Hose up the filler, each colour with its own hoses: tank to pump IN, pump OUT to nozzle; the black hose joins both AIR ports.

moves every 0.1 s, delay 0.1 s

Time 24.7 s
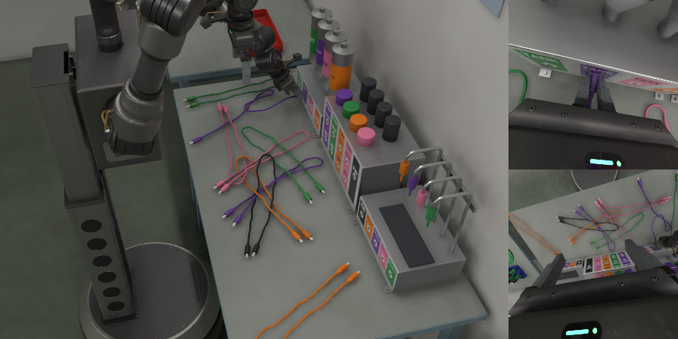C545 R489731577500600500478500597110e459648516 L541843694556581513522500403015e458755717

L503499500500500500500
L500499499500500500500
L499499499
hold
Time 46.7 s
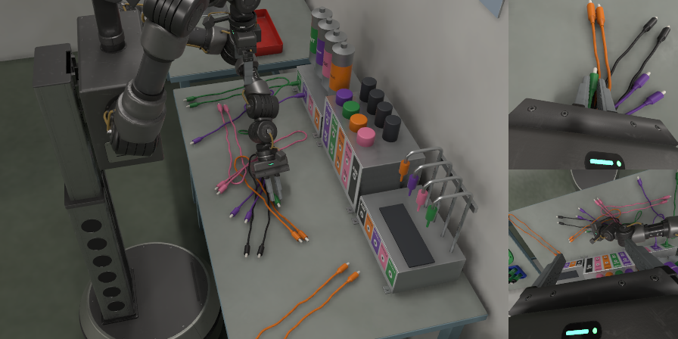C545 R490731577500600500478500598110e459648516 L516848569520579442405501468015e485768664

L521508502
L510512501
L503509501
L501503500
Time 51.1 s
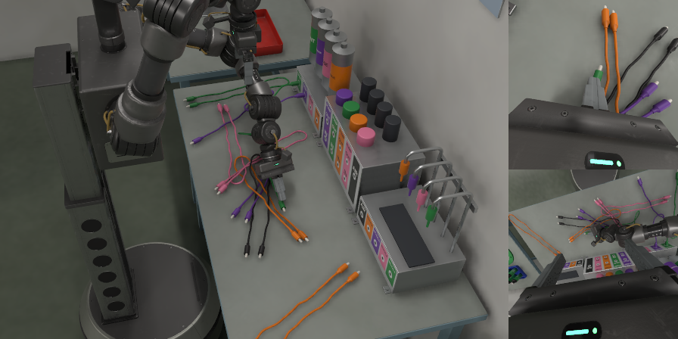C545 R490731577500600500478500598110e459648516 L519850569524578442408499461000e484771664

hold
R501501500 L501500500
hold
hold
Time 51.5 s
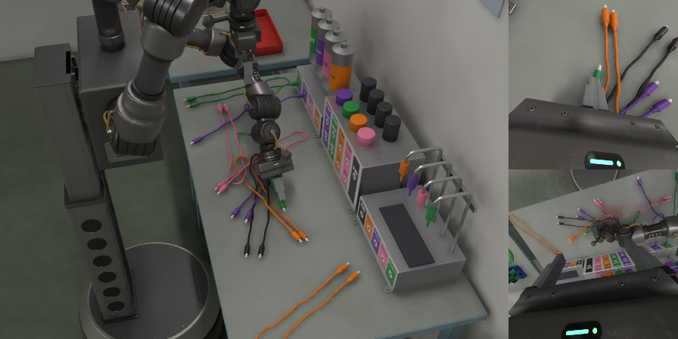C545 R490731577500600500478500598110e459648516 L519850569524578442408499461000e484771664

hold
hold
L500501500500500500526
hold
hold
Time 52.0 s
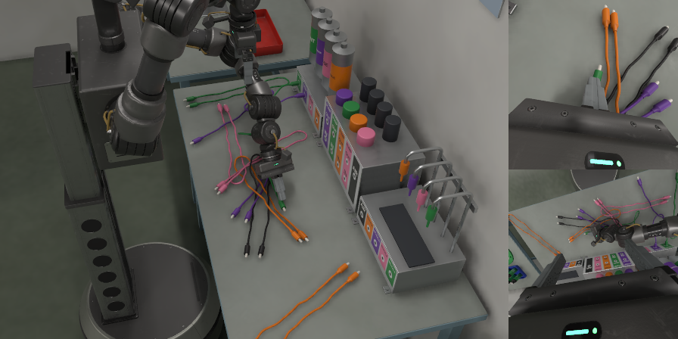C545 R490731577500600500478500598110e459648516 L519850569524578442408499461000e484771664

hold
R500500499 L499501499
hold
L498499501501500500500
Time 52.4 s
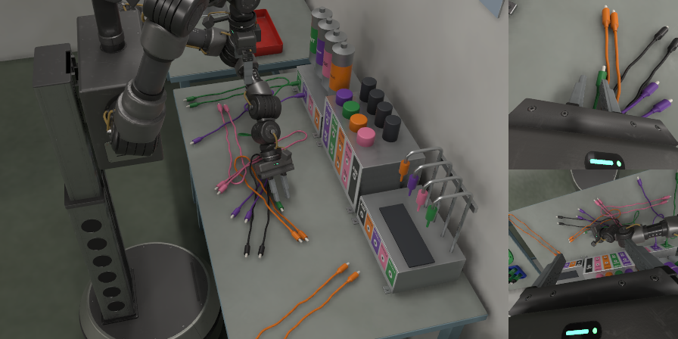C545 R490731577500600500478500598110e459648516 L519850570524578442408499461026e484771664

L496496504502499499500
L495490508502499499508
L494483512
L494479514
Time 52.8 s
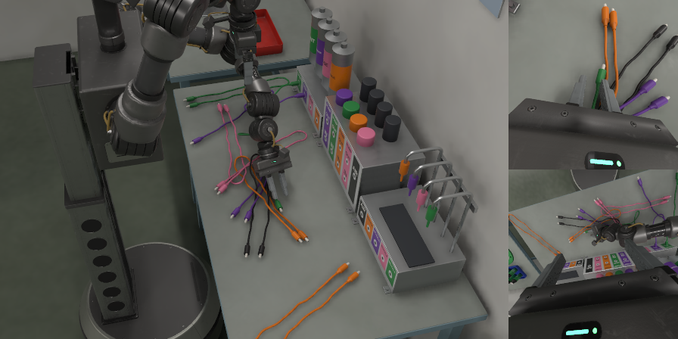C545 R490731577500600500478500598110e459648516 L518847572525579444408501460027e484769666

R500500501 L493480514
L495484512501500501500
L497489508
L498494504
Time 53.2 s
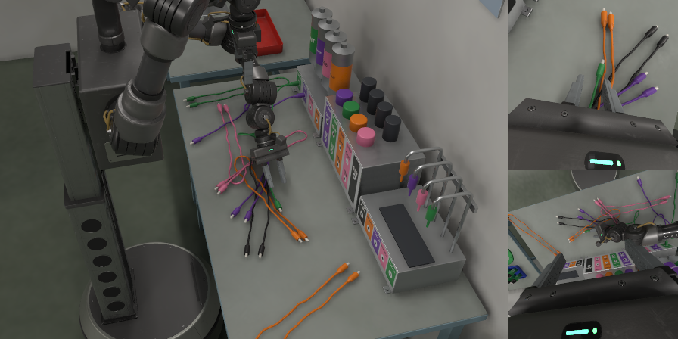C545 R490731578500600500478500598110e459648516 L515840577525579445409501460034e484764673

hold
hold
hold
L500503497500501500492
L500506494500502500500
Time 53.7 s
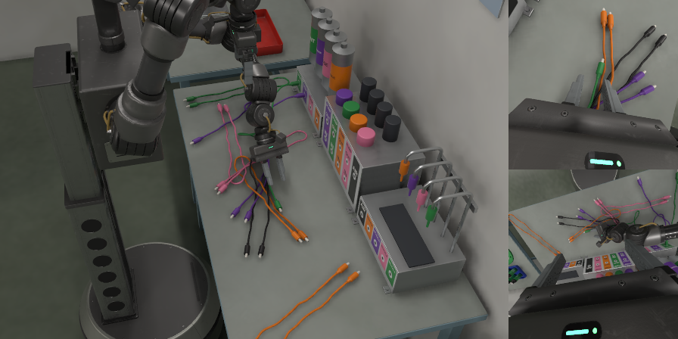C545 R490731577500600500478500598110e459648516 L515839578525580445408500460034e484762674

L500510490499503500500
L500513487499504500500
L500516486499505500500
L500517486500505499500
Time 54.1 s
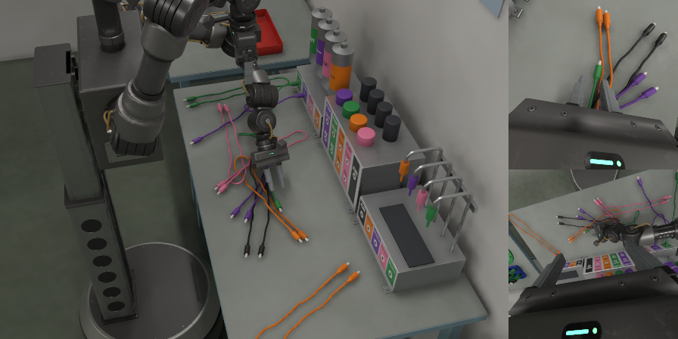C545 R490731577500600500478500598110e459648516 L515844573521579443406500465026e484766669

L501516486
L502515487500502500500
L502513489
L502511492
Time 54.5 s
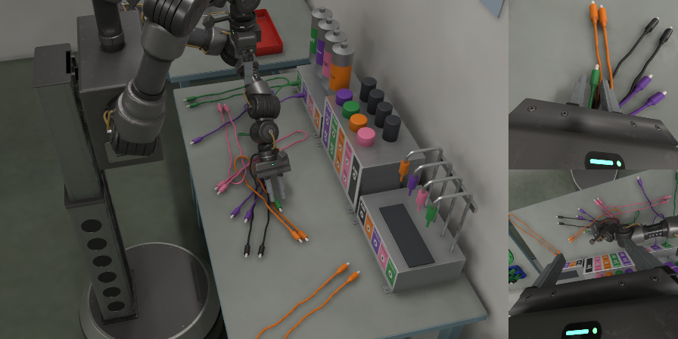C545 R490731577500600500478500598110e459648516 L516850568519579442405500468026e484769664

L501508494
L501505497
L501504497
hold
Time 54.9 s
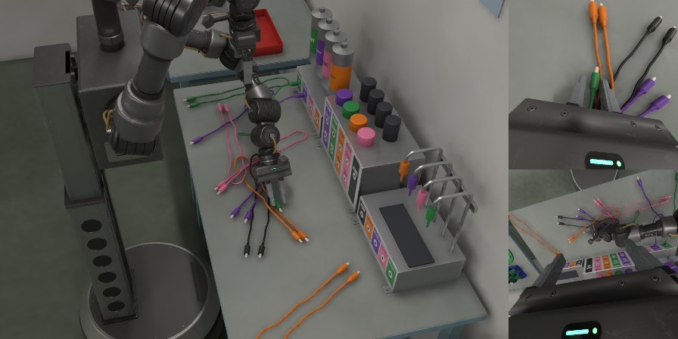C545 R490731578500600500478500598110e459648516 L516852566519579442405500469026e484771661

hold
L501503497500500499474
L501502497
hold
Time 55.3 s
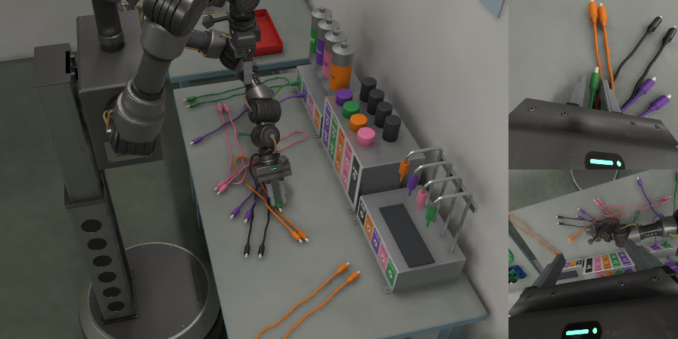C545 R490731578500600500478500598110e459648516 L516852566519579442405500469016e484771661

R501500499 L502502499500500500500
hold
L502502500
R501500500
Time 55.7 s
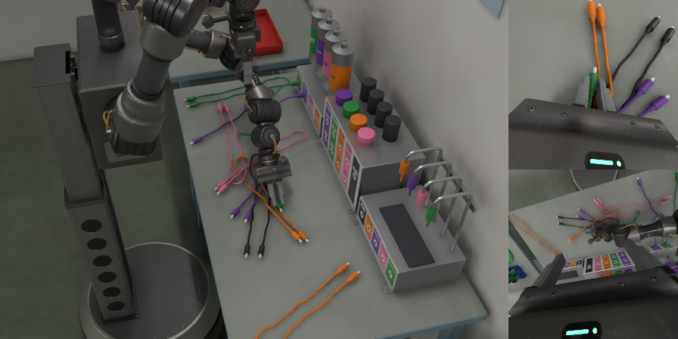C545 R490731577500600500478500598110e459648516 L516852566518579441405500470015e484771660

hold
hold
L500500500500500500500
hold
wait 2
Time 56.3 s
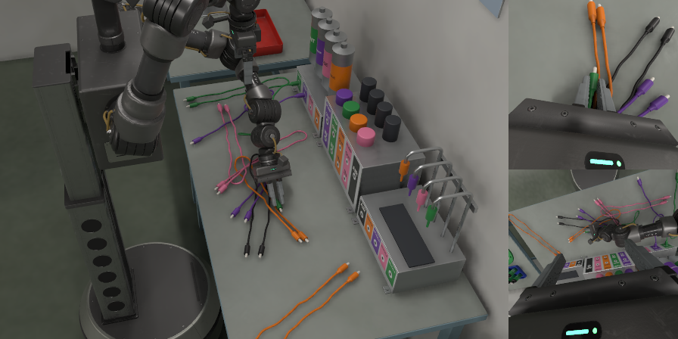C545 R490731577500600500478500598110e459648516 L516851566518579441405499470015e484771661

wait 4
L500500500500500500511
hold
hold
hold
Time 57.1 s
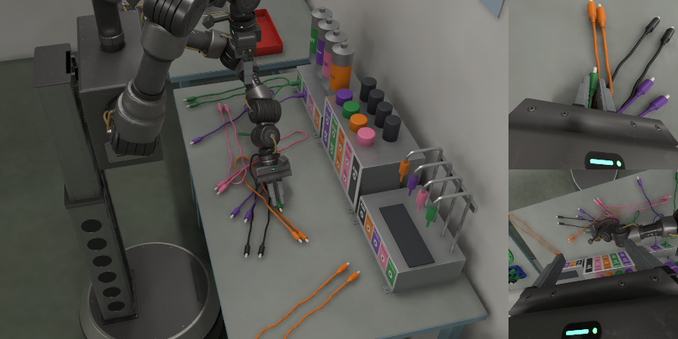C545 R490731577500600500478500598110e459648516 L516851566518579441405500470024e484771661

hold
L499497502
L498493505500499499508
L497486510
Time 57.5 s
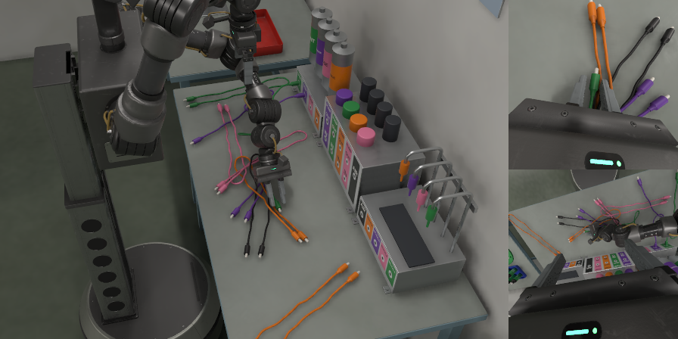C545 R490731577500600500478500598110e459648516 L516851566518579441405500470026e484771661

L495481514
L495480515
L496482514
L497487509
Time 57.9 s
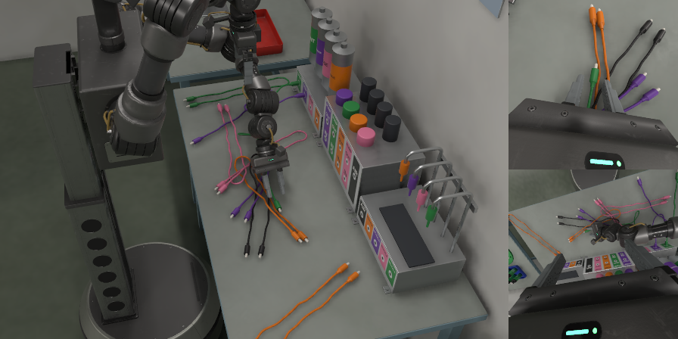C545 R490731578500600500478500598110e459648516 L514844572520579441405500469034e484766669

L498492505
L499497502
hold
hold
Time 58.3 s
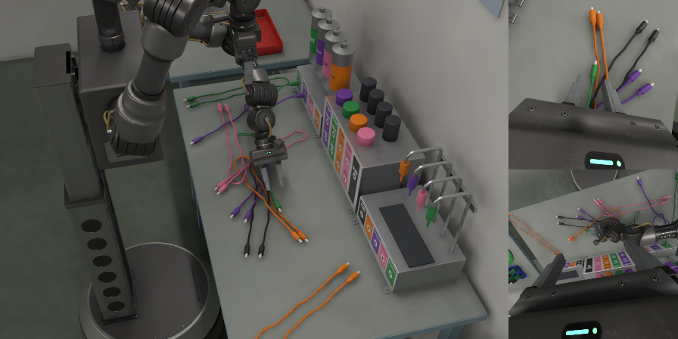C545 R490731577500600500478500598110e459648516 L513841574520579441405500469034e484764671

L500500500500500500492
L500503498
L501506496
L502511492
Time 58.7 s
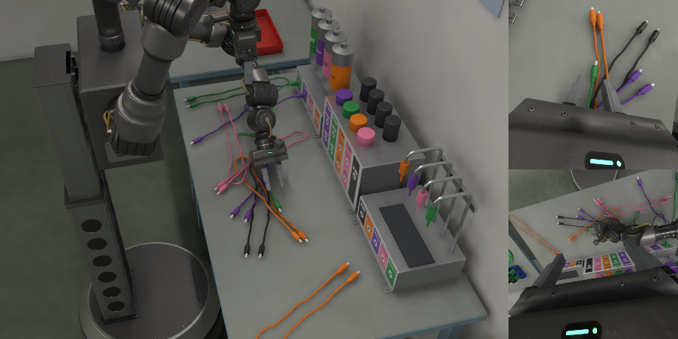C545 R490731578500600500478500598110e459648516 L513842573520579441405500469026e484765670

L504514488
L504515487
L505515488
L503514489
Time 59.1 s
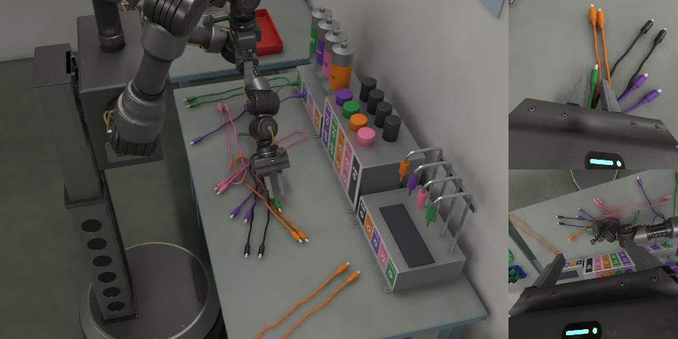C545 R490731577500600500478500598110e459648516 L515847569520579441405500469026e484768666

L503511492
L502507494500501500500
L502505497500500500500
L504503500500497500500
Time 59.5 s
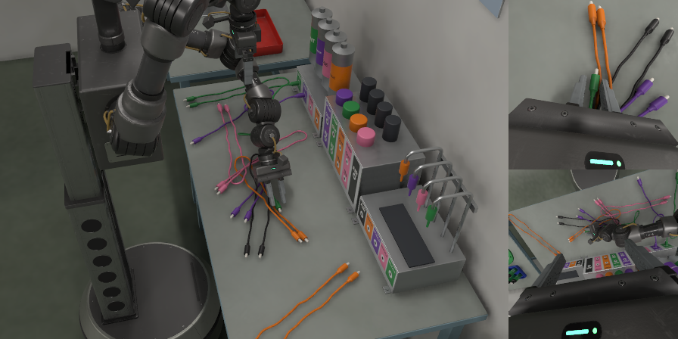C545 R490731577500600500478500598110e459648516 L516851566519579441405500469026e484771661

L507501502500494500500
L510500503501493500500
L510501503501493500500
L507503502500495500500
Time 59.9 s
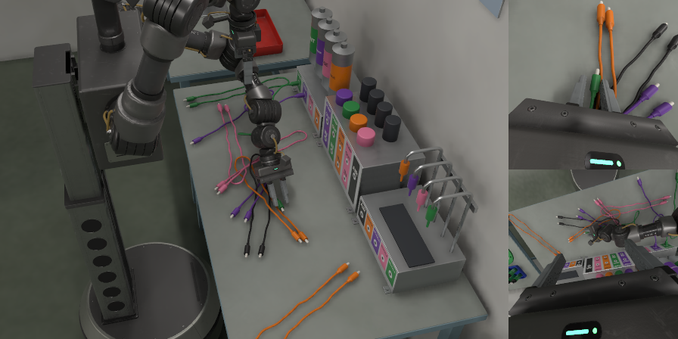C545 R490731578500600500478500598110e459648516 L519851566523579443407500462026e484772660

L504506501
hold
L503506501501500499474
hold
